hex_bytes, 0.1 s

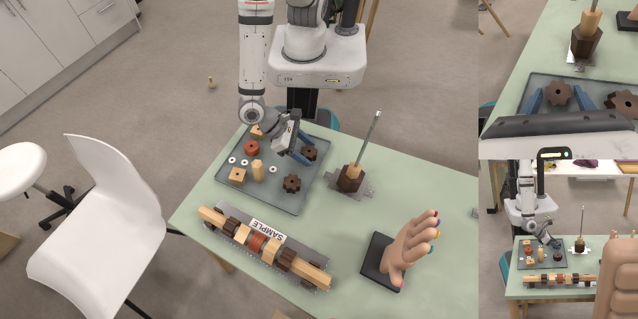R 116 633 443, 68 71 -20, -29 0 -96, 63. Camera 656, -12 82 57, 99 14 0

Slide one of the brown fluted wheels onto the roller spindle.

7FE8018047EB802815CB3
